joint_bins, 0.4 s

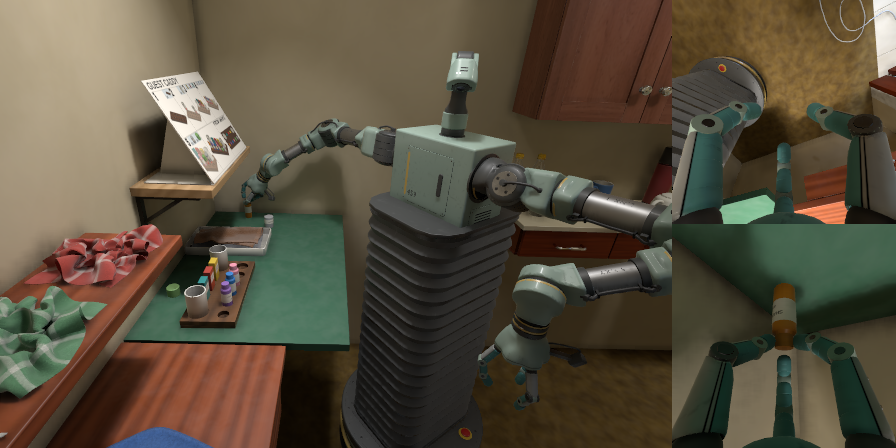R joints 97 98 -129 74 66 -40 19, 287 -849 890, 28 -57 -78, 95 3 32, 22, tips 0 -20 147, 17 10 147, -15 9 146. L joints 23 97 -51 138 95 -79 -50, 245 415 905, 0 0 -100, 50 87 0, 60, tips 0 38 146, 33 -19 146, -33 -19 146. Torso joints 409. Base. Camera 857 648 1511, -52 -74 -43, -82 57 4

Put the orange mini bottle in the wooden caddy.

128 128 128 128 128 128 128 1 128 131 127 124 126 126 131 126 126 128 128 128 128 128 128 128 107 128 128 128 128 128 128 128 128 128 128 128 128 128
